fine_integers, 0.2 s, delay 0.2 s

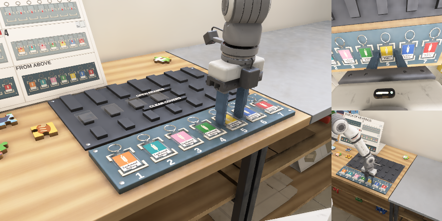R 497 -75 15, 0 0 -100, 36 -93 0, 44. Camera 0 197 317, 85 -23 -47, -24 -97 2
49730,-7522,1494,-30871,-5800,33,4447

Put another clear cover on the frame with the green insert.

50137,-7123,2743,-30873,-5798,5,4447
